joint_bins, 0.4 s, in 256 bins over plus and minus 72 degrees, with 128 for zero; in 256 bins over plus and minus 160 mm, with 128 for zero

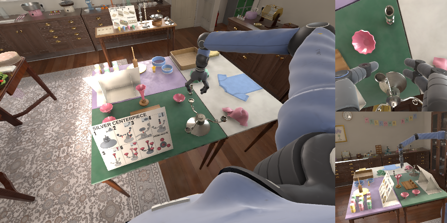R joints 92 60 -107 89 -75 1 -125, 761 -568 171, 0 1 -100, -45 -89 -1, 64, tips 0 -44 171, 15 43 172, -15 42 172. Torso joints 825. Base. Head -24 49. Camera 125 -66 859, 60 -25 -76, -41 -91 -2

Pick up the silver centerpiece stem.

132 111 115 94 134 143 88 107 128 128 128 128 128 128 128 128 128 113 128 128 128 128 128
